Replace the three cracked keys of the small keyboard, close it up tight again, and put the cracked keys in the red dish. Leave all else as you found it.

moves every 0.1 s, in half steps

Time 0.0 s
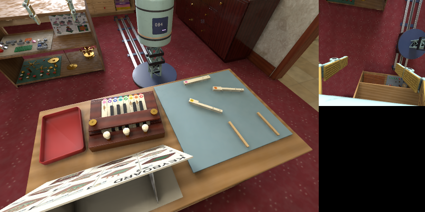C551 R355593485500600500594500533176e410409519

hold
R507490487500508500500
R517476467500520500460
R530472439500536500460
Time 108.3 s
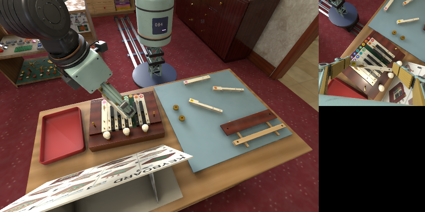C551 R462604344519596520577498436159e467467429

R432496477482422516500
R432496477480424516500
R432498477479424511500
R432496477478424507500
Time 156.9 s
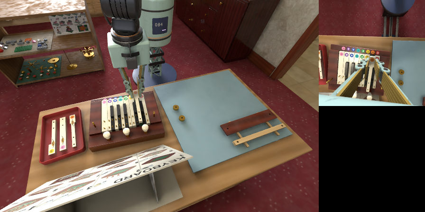C551 R479610363499600504597500522021e486441441

R500512500
R502512500
R500512500
R500512500
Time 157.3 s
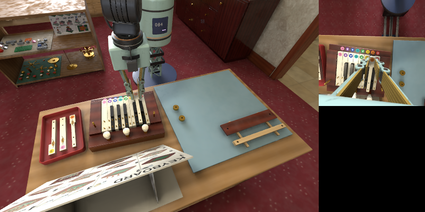C551 R479613363499600504597500522021e486442440

R500512500
R500512500
R500510500
R500510500
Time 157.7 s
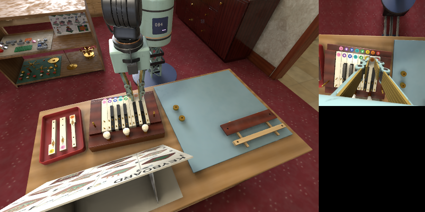C551 R479616363499600504597500522021e486444439

R500508500
hold
hold
hold
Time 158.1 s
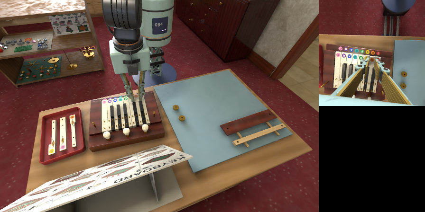C551 R479617363499600504597500522021e486444439

R500500500500500500510
R500500500500500500508
hold
hold
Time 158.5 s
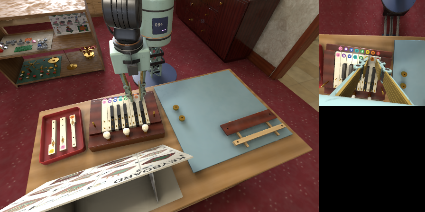C551 R479617363499600504597500522029e486444439

hold
hold
R500474500
R505452497500502500500
R537442484500514500500
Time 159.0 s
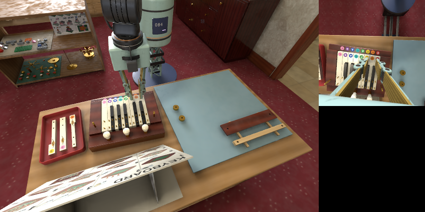C551 R479611363499600504598500522029e487441441

R572456469500528500500
R604474456500540500500
R618488449500546500500
R625500445500548500500
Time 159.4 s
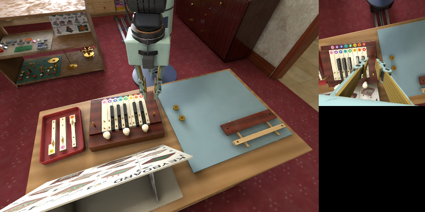C551 R495605356500600504600500500029e498442440

R627502445498548500500
R627502447496548499500
R627502447497548497500
R627502445497548497500
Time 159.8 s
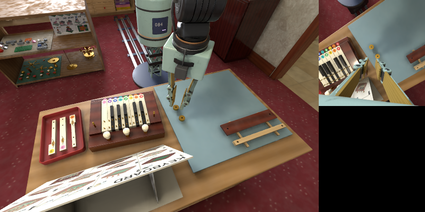C551 R525604343500600504592502460029e514451435

R625502445494548499500
R627502445494548499500
R627504445496548499500
R626504443496548499500
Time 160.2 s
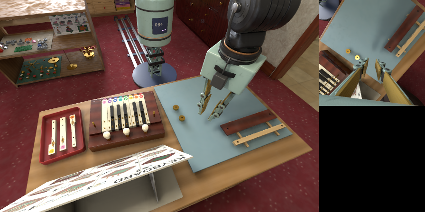C551 R551604332499600503572502430029e529463431

R625508445494548499500
R616516449494544499500
R604530454495540497500
R582550463495532497500
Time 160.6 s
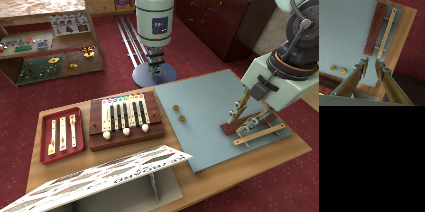C551 R576607321499600502545502411029e544483426

R561562472497522497500
R535566482497512497500
R515560489497506497500
R503534495
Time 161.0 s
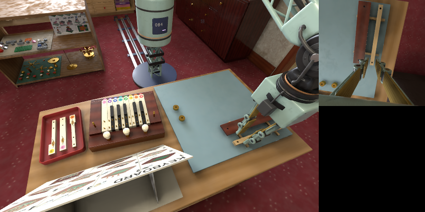C551 R585619318499600502534502406029e549500423

hold
hold
hold
R498518500
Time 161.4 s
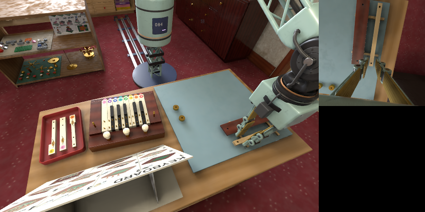C551 R585621317500600500534500406029e549500423

R498534501498502500500
R498538501
R500526500500500500481
R500514500500500500500
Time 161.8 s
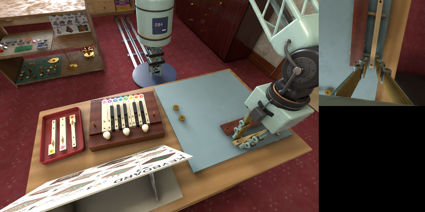C551 R585627317500600500533500406029e549503422

R500508500
hold
hold
hold
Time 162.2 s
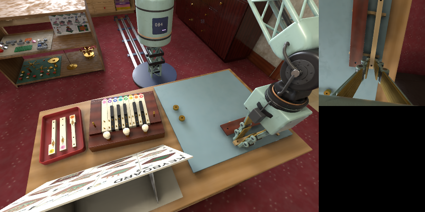C551 R585628317500600500533500406017e549503422

hold
hold
R500474500
R498448500
R491420502
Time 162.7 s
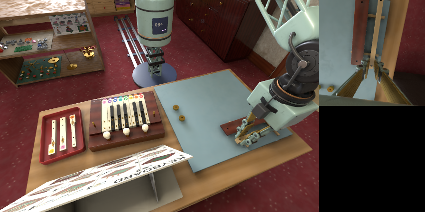C551 R584621317500600499533499406017e549499423

R477414502
R445414505
R412426507502502500500
R385456508
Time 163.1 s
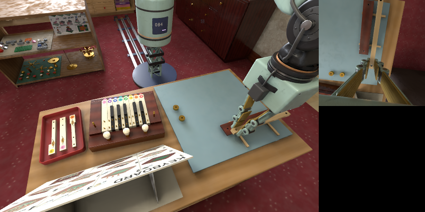C551 R571604318500600498532499405017e542482426

R372480509504504499500
R368496508
R368498508502504500500
R368498510
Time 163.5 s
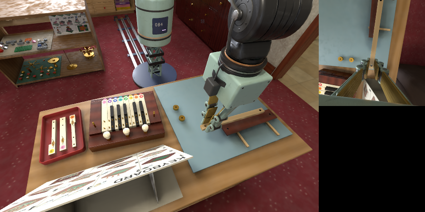C551 R543603320501600499530499405017e525471426

R368498510501502502500
R368498510501502502500
R370500509501504502500
R370500511501504502500
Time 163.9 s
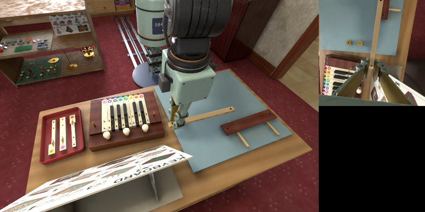C551 R515603322501600500528499404017e509465427

R370500511
R370500509501502502500
R368498508501504502500
R368500508
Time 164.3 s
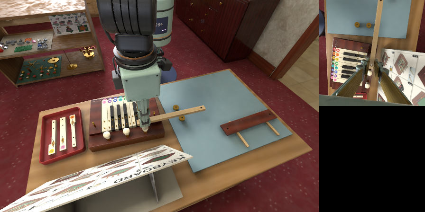C551 R487603324501600500526500404017e493462428

R370500511500504502500
R372500509
R374500510
R385502508500502502500
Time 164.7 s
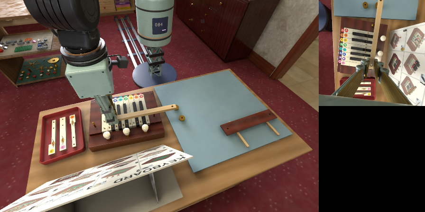C551 R460603326501600500525500403017e477463429

R400506506500504502500
R427510504
R450516504
R477514502
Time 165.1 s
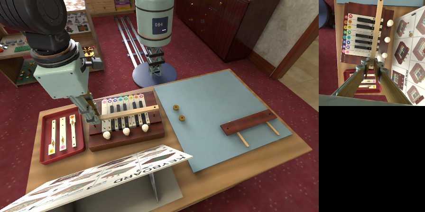C551 R445606327501600500523500403017e467466429

R494508500
R500506500
R500506500
hold
